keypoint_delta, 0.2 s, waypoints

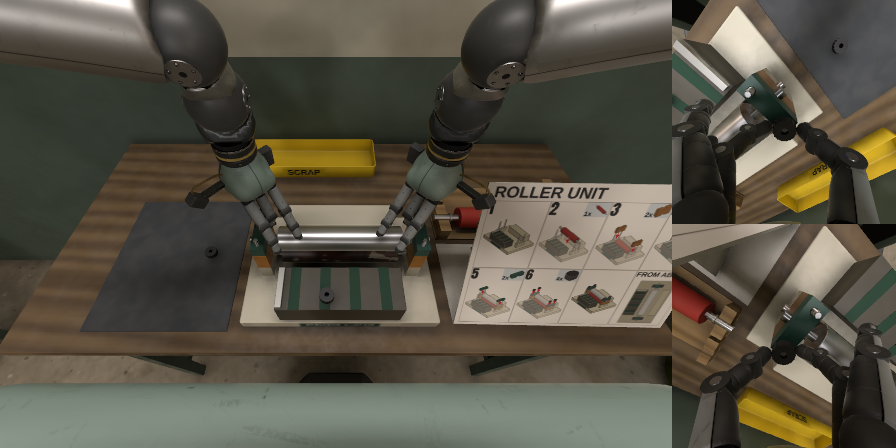R 162 422 318, 0 100 0, -75 0 -67, 27, tips 0 -24 144, 23 87 141, 0 21 146, -23 87 142. L -147 422 318, -1 100 0, -70 -1 72, 28, tips 0 24 145, 23 -83 143, 0 -21 146, -23 -86 141. Base. Head 0 55. Camera 558, 0 82 57, 100 0 0

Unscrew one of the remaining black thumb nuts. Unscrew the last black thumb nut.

R500500501517499481484500515t500496500i500504498m500503500r500502499 L500500500517499517484499481t500503500i500487491m500496500r500488492 B500500500
